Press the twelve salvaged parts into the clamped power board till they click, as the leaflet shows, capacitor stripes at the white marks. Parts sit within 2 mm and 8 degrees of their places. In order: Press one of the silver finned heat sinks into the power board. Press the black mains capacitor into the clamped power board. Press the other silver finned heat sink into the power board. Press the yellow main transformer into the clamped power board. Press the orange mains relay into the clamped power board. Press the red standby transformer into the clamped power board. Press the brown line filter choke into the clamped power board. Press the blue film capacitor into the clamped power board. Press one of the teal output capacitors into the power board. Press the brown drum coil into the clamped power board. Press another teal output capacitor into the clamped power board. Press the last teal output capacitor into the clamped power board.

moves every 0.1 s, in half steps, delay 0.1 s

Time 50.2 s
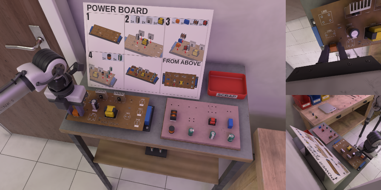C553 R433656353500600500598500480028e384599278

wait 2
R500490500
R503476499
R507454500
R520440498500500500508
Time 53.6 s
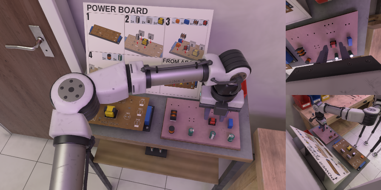C553 R545656344500600500598500480036e458594322

R500524500
R500524500500500500475
R500516500
R500508500
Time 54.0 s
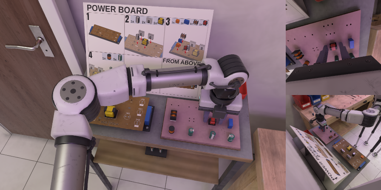C553 R545660343500600500598500480036e458597323

hold
hold
hold
hold
R500488500
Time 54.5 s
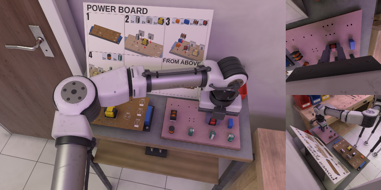C553 R545661343500600500598500480021e458597323

R498472499
R493448500e492468493
R483428502e487458490
R461418503e466458487
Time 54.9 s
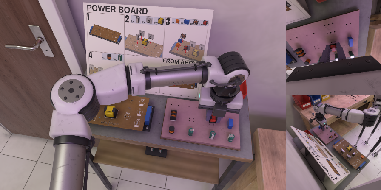C553 R544655343500600500598500480021e457594322

R435426504e442466485
R414448505e422472480
R399472506e412484477
R394488508e407496474
